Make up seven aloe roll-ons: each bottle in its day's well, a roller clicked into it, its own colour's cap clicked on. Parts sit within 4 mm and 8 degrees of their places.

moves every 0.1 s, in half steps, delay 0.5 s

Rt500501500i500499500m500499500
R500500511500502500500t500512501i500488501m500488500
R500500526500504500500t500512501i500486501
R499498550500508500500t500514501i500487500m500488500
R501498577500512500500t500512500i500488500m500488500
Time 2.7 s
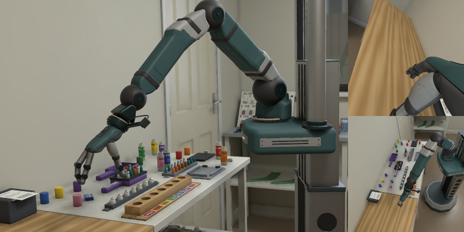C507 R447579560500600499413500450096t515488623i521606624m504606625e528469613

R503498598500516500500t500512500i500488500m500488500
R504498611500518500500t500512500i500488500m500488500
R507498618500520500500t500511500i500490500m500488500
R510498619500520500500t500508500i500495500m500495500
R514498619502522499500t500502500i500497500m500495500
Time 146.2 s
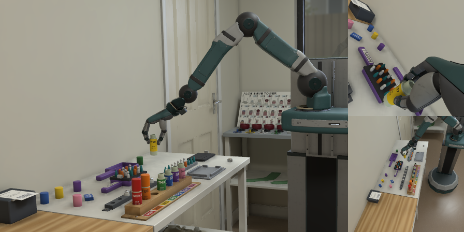C507 R476582711484599502401483504022t516527624i521565626m504563625e572471711

R506494383500480500500
R506494383500480500500t502524492i499483494
R506496383500480500500t502522493
R506496383498480501500
R506498383498482501500i499484495
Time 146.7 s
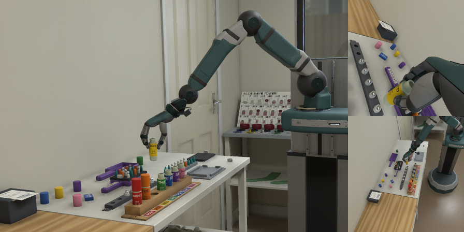C507 R477581682484599498402484487022t516527624i521565626m504564625e573470700

R506504387498482501500t503521493i499485495m500495498
R507528400500484500500
R505552416500486500500
R503566445t502522493
R503562471498496501500
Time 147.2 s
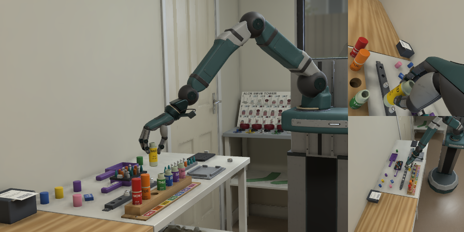C507 R478580656485599496406484471022t516527624i522565626m504563625e573473688

R503546490
R501530497
R500516500
R502506499
hold
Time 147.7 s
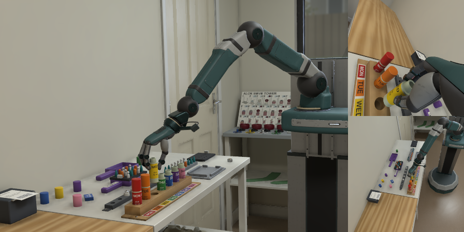C507 R479591632486599494410484459022t516527624i522565626m504563625e569482678

hold
R499508503
R497520503
R497532503498500501500
R498534501499500503500
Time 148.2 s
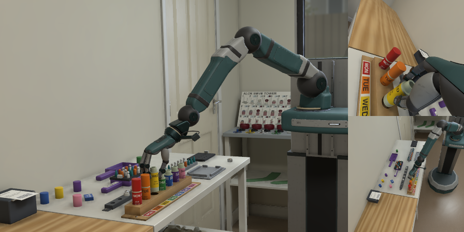C507 R479597631485599493410484459022t516527624i522565626m504563625e567487676

R501532502t502523493i499484495m501494498
R500520500
hold
R500502500
hold
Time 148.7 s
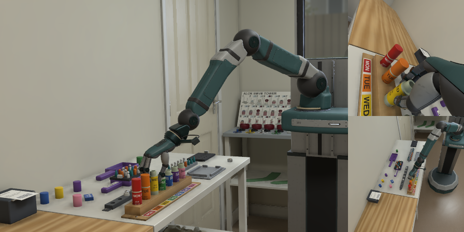C507 R478601632485599493410483459022t516527624i522565626m504564625e566489676

Rt503522493
Rt502516495i498488496m500496498
R500500500t501506499i499496499m500499500
R500502500t500499500i500501500m500501500
Rt500497500i501503500m500503500
Rt500496500i501505500m500505500
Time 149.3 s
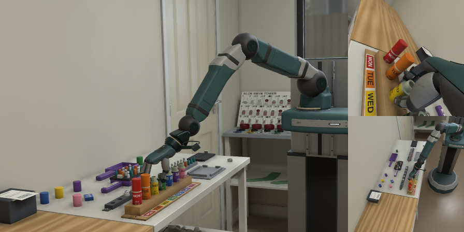C507 R478605632484598493411483459022t515527624i522565626m504564625e564492675

Rt500493500i500508500m500509500
Rt500496500i499505500m500506500
Rt500499500
hold
R500498500t500502500i500498500
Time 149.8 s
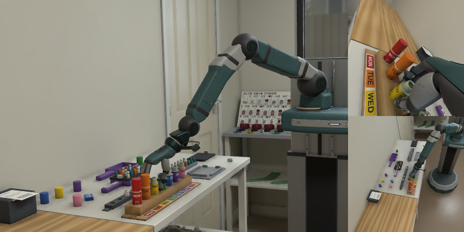C507 R478605632484598493411483459027t515524625i522568626m504566625e564493675

R500484500t500509499i499493499m500498500
R500468500t500503500i500497500m500497500
R500444500499500498500t500511498i500493498m500496499
R497432503500502496500t500498500i500501500m500499500
R481438512502504495500
R460462523505506491500
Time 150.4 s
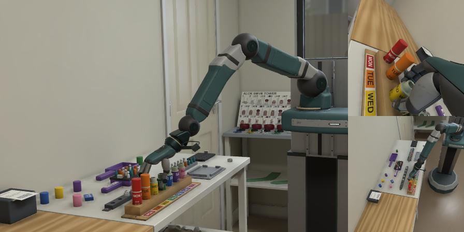C507 R478605632484598493411483459036t516521625i521572626m504573625e564492675

R435494535505510487500
R419522544506512483500
R413542551506512483500
R416552549505512487500
R440562538
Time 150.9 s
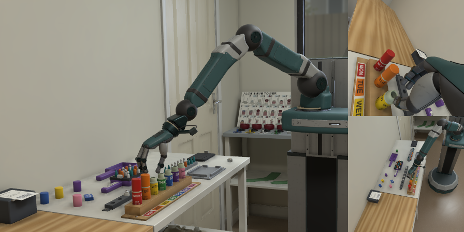C507 R476591633487599494409485460030t515525624i521569625m504570625e568485677

R466570523502504499500
R486562508
R495550504
R498534501
R501526502
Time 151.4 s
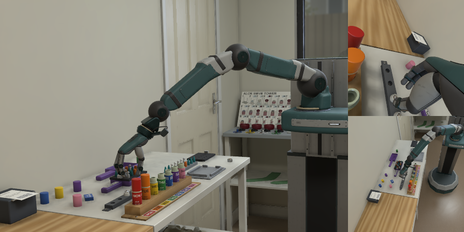C507 R457599645500600500405500469031t515524624i521570625m504570625e558502681

R500512500
hold
hold
hold
R500502500t500511500i500488500m500488500
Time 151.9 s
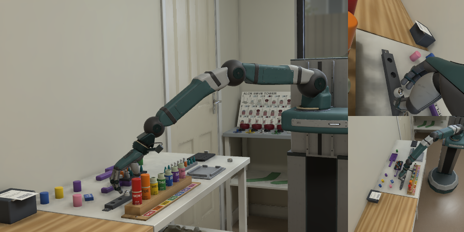C507 R454612647500600500405500470031t515524624i521570625m504570625e553516682

R499502498
Rt500502500i500498500m500499500
Rt501510497i500494497m500498498
Rt502520493i499487495m501495497
Rt503528489i499481493m501490496
Rt503525490
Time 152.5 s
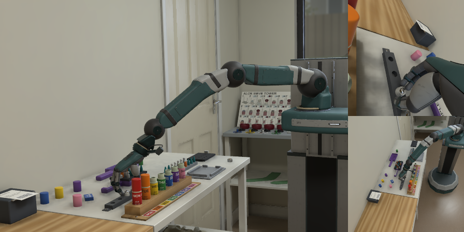C507 R454614647500600500405500470026t515526624i521567626m504567626e553517682

hold
R500498500
R500488500
R500472500t505524490m500492497
R500448500
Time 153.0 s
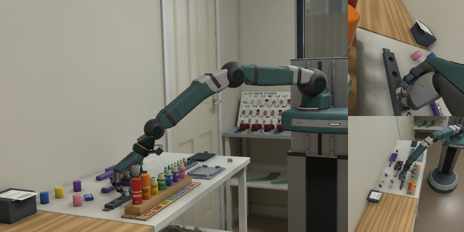C507 R454614646500600500405500470010t515535623i521561625m504560624e553518681

R502430499
R514422492500500500500
R530424483498496501500
R553434470499494503500
R570446459499490503500
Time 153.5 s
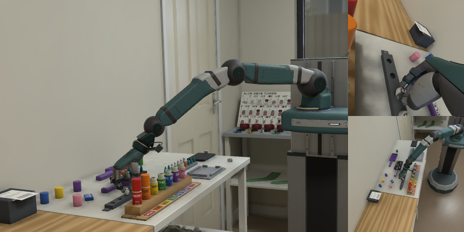C507 R454610646500600500405500470010t514535623i522560625m504560624e554516682

R578462453500488500500
R574472455500488500500
R564486461500490500500
R551498466499492498500
R532510478
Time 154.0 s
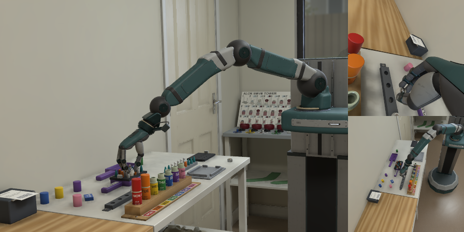C507 R459593643498600499405498468010t514535623i522560625m504560624e559498681

R514514488t506523490
R505512496
hold
hold
hold
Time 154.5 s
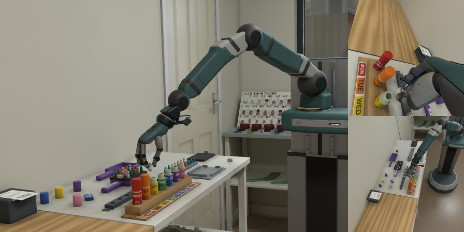C507 R477588632498600499409497459010t514535623i522560625m504560624e568484678

R501512502501498502500t505525489i498480491m500492496
R501524502
R501528502
R500522500
R500522500
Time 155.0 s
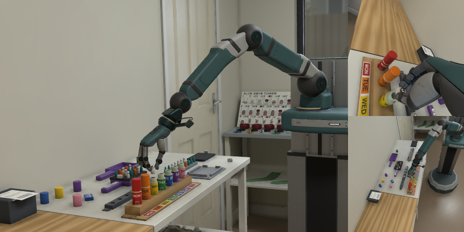C507 R478589631498600499409498459009t516535623i522561625m504559624e568484677

R500520500
R503524501t502526489m501494497
R500530500
R502530499t501527488i500481492m501494498
hold
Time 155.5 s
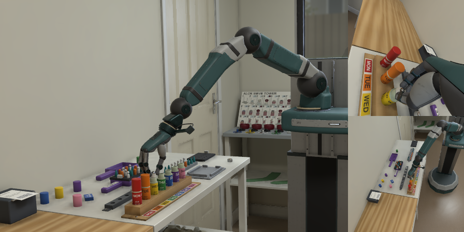C507 R478595632497600499409497458009t517535623i520561625m503558624e567487676

R503518501
R503508501
R503500501
R502492499
R500490500
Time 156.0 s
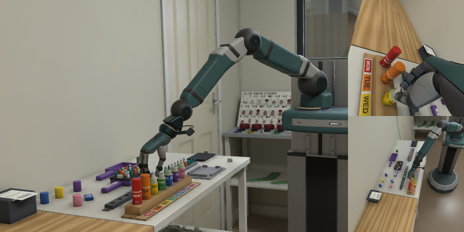C507 R478595631496600498409496458009t517535623i519561625m503558623e566488676

hold
R500496500
hold
hold
R500504500t501514495i501490497m501496498
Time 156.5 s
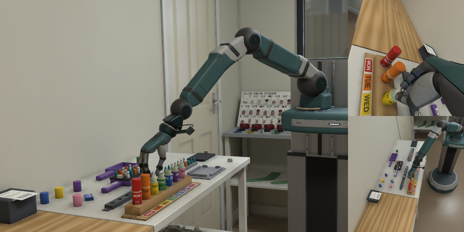C507 R478595632497600499409497458010t517535623i519561625m503559624e567487676

R500508500t500501500i500499500m500499500
Rt500498500i499502500m500502500
Rt500496500i499504500m500504500
Rt500491500i500508500m500510500
Rt499490501i501508500m500510501
Rt499494501i502504500m500506501
